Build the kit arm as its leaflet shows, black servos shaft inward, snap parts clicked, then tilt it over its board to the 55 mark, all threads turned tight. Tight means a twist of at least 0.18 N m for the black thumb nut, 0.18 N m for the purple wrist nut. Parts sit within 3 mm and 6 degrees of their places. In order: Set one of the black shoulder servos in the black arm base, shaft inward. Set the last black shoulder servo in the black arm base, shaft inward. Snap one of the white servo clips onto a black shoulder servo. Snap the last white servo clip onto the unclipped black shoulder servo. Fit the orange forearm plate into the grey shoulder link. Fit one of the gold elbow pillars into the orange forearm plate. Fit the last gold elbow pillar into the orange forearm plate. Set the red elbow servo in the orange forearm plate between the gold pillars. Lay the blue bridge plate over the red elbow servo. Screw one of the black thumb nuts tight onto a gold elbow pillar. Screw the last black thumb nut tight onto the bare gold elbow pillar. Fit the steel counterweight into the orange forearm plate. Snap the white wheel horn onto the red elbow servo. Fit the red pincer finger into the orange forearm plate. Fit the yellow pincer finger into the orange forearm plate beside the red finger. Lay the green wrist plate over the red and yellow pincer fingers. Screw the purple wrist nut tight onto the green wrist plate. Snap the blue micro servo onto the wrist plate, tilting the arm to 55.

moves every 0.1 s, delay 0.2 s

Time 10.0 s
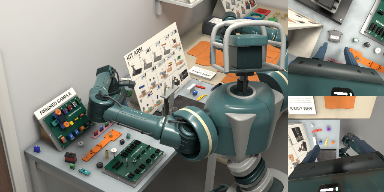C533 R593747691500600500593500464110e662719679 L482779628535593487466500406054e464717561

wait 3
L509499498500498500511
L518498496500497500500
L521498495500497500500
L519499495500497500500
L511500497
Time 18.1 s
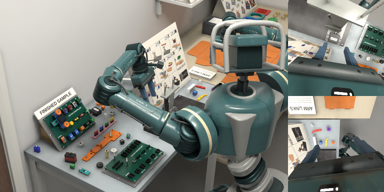C533 R593747691500600500593500464110e662719679 L503751631528595489463500407054e470700563

L459457501501475510500
L458460501500475509500
L456477507499473510500
L456498516498472511500e510492513
L458519523497473511500
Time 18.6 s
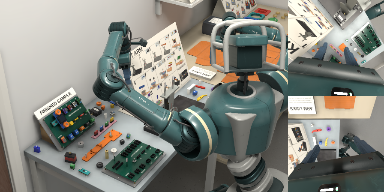C533 R593747691500600500593500464110e662719679 L480728631513599501511500401054e473690558

L462533527497474510500
L463541528496474509500
L464542528495475508500
L467544526494477508500
L471548523495480507500
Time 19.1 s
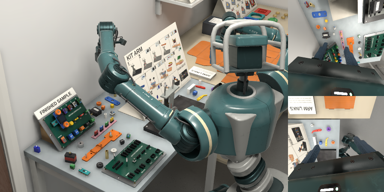C533 R593747691500600500593500464110e662719679 L458741643495600495558499419054e478696576

L482552515497487504500
L492554508499494502500
L498543503
L500529501
L500516500
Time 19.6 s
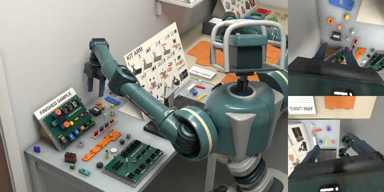C533 R593747691500600500593500464110e662719679 L448767651489599486577500437054e481711589

L500508500
hold
hold
L500500501
hold
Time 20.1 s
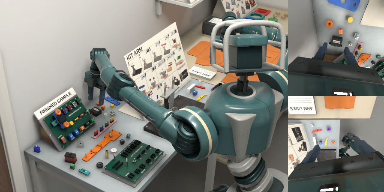C533 R593747691500600500593500464110e662719679 L448773651489599487577500436054e480713588

hold
hold
L501509499
L501518499499500500500
L500523499
L500523500
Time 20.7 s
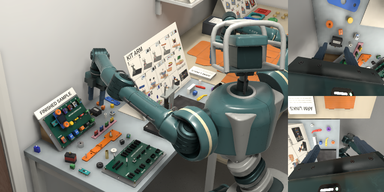C533 R593747691500600500593500464110e662719679 L448775651489599487577500436054e480715589

L500518500
L500512500
L500506500
hold
hold
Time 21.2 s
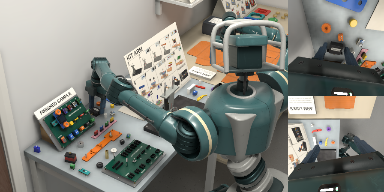C533 R593747691500600500593500464110e662719679 L448785651489598486577499436054e479719589

hold
L500500500500500500474
hold
hold
hold
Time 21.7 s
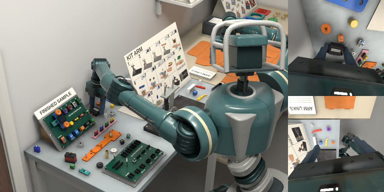C533 R593747691500600500593500464110e662719679 L448785651489598486577499436040e479719589

hold
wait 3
L500487500e502490498
L500473500
L500455500
L501445500
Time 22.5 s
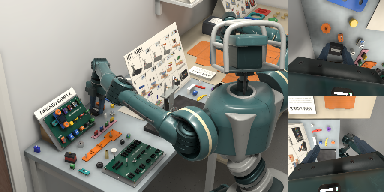C533 R593747691500600500593500464110e662718679 L448781651489598486577500436039e480716589

L503438498500502500500
L506437494500504501500
L513442485500508501500
L522448476499514500500
L530458468499519499500e491463455
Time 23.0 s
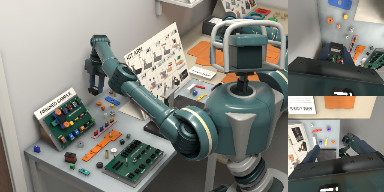C533 R593747691500600500593500464110e662719679 L450751649488598487574501433039e482700584

L535467464500522500500
L541473464499523500500
L547475467499525499500
L552478473499525499500
L556480478499525499500e506485480
